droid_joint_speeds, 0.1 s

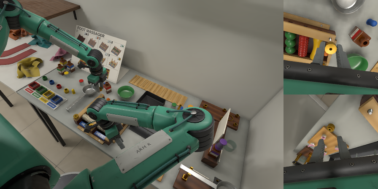R joints 98 26 -113 128 87 -100 -44, 393 -168 90, 3 -50 -87, 56 72 -39, 30. L joints 116 28 -130 103 108 -60 162, 573 147 113, 1 0 -100, 99 16 1, 26. Torso joints 600. Base. Camera 149 -403 780, 59 36 -73, 58 -81 6

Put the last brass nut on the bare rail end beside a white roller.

[0.03, -0.09, -0.25, -0.04, -0.03, -0.19, 1.79, 0.68, 0.00, -0.01, 0.00, 0.00, 0.00, -0.01, 0.00, 1.00, -0.002, 0.000, 0.000, 0.00]
